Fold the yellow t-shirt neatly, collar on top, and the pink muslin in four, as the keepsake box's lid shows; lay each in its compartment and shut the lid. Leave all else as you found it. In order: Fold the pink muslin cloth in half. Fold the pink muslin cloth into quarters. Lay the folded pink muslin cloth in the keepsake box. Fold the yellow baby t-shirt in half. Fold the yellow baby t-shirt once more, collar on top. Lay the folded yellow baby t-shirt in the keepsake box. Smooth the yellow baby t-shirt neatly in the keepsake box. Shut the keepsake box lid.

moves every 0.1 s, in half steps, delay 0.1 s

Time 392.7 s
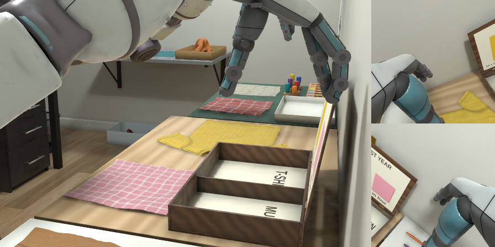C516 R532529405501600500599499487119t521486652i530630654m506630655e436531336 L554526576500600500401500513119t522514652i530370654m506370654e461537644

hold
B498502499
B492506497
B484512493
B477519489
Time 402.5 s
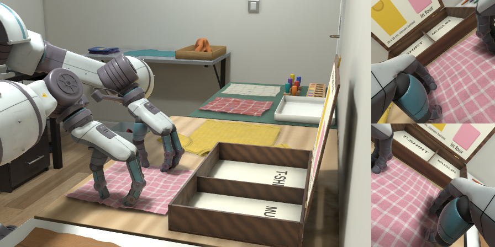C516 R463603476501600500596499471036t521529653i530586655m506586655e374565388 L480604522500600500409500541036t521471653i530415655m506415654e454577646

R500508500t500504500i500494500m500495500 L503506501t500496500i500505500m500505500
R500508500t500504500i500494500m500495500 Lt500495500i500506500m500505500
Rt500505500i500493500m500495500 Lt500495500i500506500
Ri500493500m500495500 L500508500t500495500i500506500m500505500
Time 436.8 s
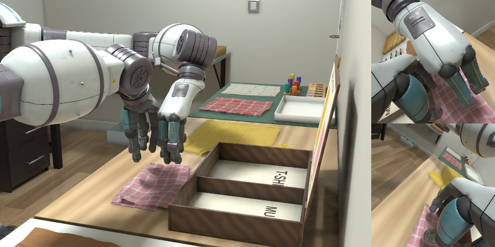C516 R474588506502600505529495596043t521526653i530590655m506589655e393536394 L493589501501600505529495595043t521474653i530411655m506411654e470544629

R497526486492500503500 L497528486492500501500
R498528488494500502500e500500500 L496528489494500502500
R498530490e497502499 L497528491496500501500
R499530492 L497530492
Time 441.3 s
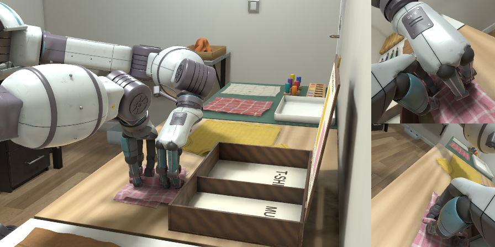C516 R473602501500600500529500596003t521542655i530565656m506565655e392540394 L491604497500600500529500596004t522454653i530424654m506435655e469553628

Rt503527491i499485494m501494496 Lt502479492i500514496m501507496
Rt505540484i498477489m501490494 Lt504467485i500522492m501511493
Rt506543480i498474487m501488493 Lt504467483i499521491m501512493
Lt503468484
L503508501
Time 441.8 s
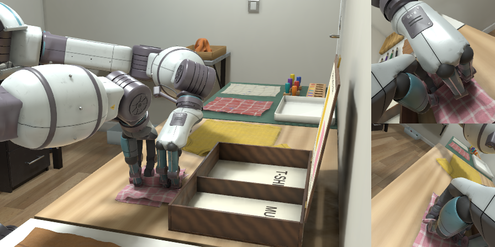C516 R473602501500600500529500596000t520545654i531563655m505564654e392540393 L491604497500600500529500596000t523447652i529429653m506437654e469554628

R500508500t507541481
Rm502488494 Li501520491
hold
hold
hold
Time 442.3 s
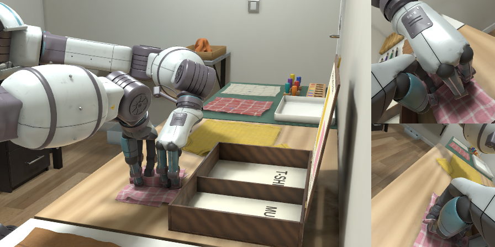C516 R473602501500600500529500596000t519545654i530563655m506565654e392541393 L491604497500600500529500596000t524447652i531429653m506437654e469554628

Li498520492m501512494
hold
hold
Lt503468484i498520491
hold
hold
Li500521491
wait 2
R500502500 L503502501
R500496500 L503496501
R500486500 L502486499
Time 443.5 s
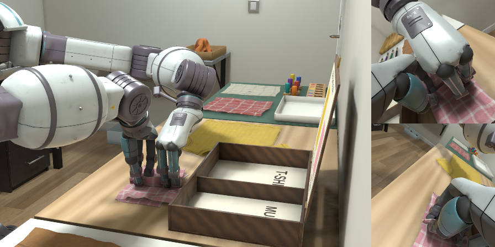C516 R473602501500600500529500596000t519545654i530563655m506565654e392540393 L491604497500600500529500596000t523447652i529429653m505438654e469553628

R500476500t507541481 L502476499
R498470501 L500468500
R498468501 L500464500
R500466500 L502464499
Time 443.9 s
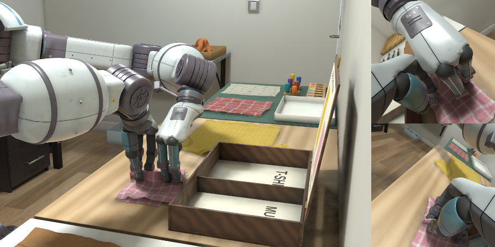C516 R473598501500600500529500596000t519545654i530563655m506565654e392539393 L491600497500600500529500596000t523447652i529429653m505438654e469552628

R500466500 L502466499
R501466502e502478499 L500468500
R501468502 L499466498e504478499
R500466500 L500464500
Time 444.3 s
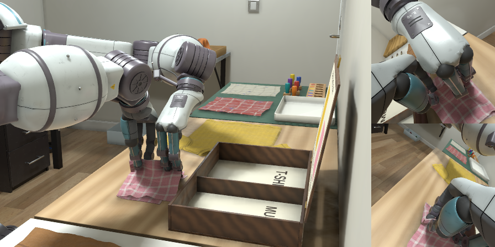C516 R473591501500600500529500596000t519545654i530563655m506565654e392536393 L491592497500600500529500596000t523447652i529429653m505438654e470549627

R500466500 L500464500
R499468498 L500468500
R500466500 L501466497
R500466500 L501466497
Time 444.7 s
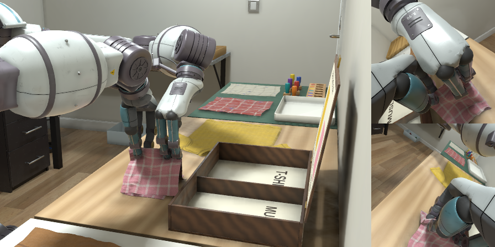C516 R473584501500600500529500596000t519545654i530563655m506565654e392532393 L491585497500600500529500596000t523447652i529429653m505438654e470545627

R500466500 L499466498
R499466498 L499466498
R499466498e500480500 L499466498e503478497
R499466498e500478500 L499466498e503476497
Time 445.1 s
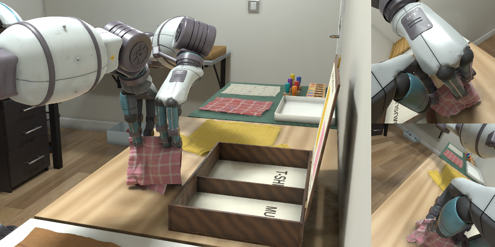C516 R473576501500600500529500596000t519545654i530563655m506565654e392529393 L491577496500600500529500596000t523447652i529429653m505438654e471541626

R499466498 L499466498
R499470498 L499468496
R499472498 L499474496
R499478498 L501478497
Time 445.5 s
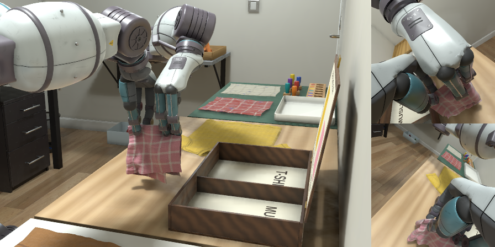C516 R473569501500600500529500596000t519545654i530563655m506565654e392526393 L491570496500600500529500596000t523447652i529429653m505438654e471538625

R499484498 L501482497
R499492498
hold
L500500500
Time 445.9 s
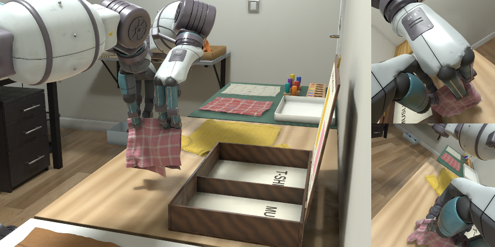C516 R473566500500600500529500596000t519545654i530563655m506565654e392525393 L491567495500600500529500596000t523447652i529429653m505438654e472537624

hold
hold
hold
hold
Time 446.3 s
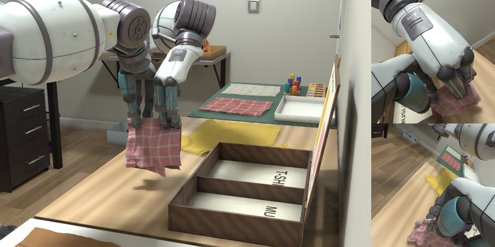C516 R473566500500600500529500596000t519545654i530563655m506565654e392525393 L491567495500600500529500596000t523447652i529429653m505438654e472537624

hold
hold
hold
hold
R501490497498498501500 L502490499498498501500
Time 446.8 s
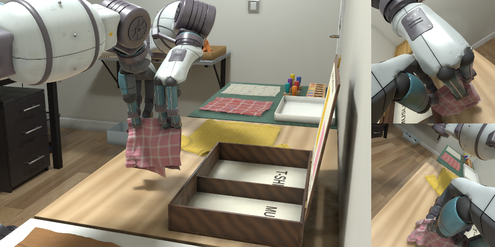C516 R473566500500600500529500596000t519545654i530563655m506565654e392525393 L491567495500600500529500596000t523447652i529429653m505438654e472537624

R505480496498494501500 L506480498498494501500
R506466493497490499500e510480509 L508466497496490501500
R507462489496488500500 L509462495496488500500
R510458486494488500500 L511460494496488500500
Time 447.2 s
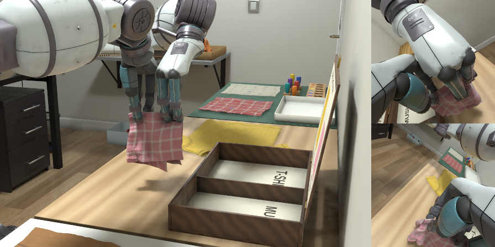C516 R474561499500600498524502597000t519545654i530563655m506565654e393523394 L492562495499600498525502597000t523447652i529429653m505438654e472535625

R512466485494486502500 L514464493494486502500e498480507
R513476484494484502500 L516474492494484500500
R515488482494482500500 L516488492494482500500
R516494479493480498500 L516496490493480498500
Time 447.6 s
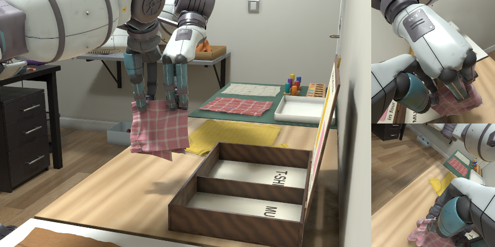C516 R476555495500600494512506599000t519545654i530563655m506564654e397520397 L495556492500600494512506599000t523447652i529429653m505438654e471531626

R517496477493480498500 L517496489493480498500
R516496475494480500500e516492513 L519494489493480498500
R518496474494480500500e513490512 L519496489493480498500
R520496473493480498500 L519496489493478498500
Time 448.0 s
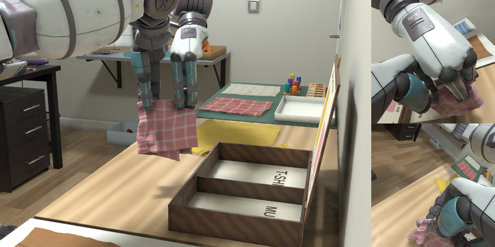C516 R480554490501600490499510600000t519545654i530563655m506564654e399519399 L499555490501599490500510599000t523447652i529429653m505438654e471531627

R520496473493480498500 L519496487493478498500
R519498472493480498500 L518498485493480498500
R523498470493480498500 L520498484493480498500
R523498470491480499500 L520498486493480498500
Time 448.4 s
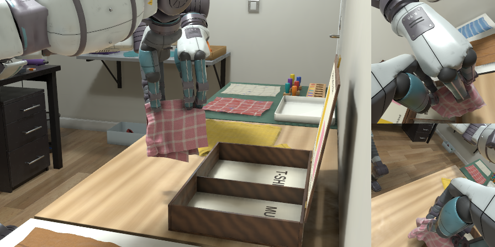C516 R484553484505599486485514598000t519546654i530563655m506564654e403519402 L503554487504599486485515598000t523447652i529429653m505438654e471530628

R524498472491480499500 L520498486493480498500
R524498472493480498500 L520498486495480498500
R523498470494480500500e517492517 L522498485495480498500
R525500469494478500500e518488519 L522498484493480498500e501490497
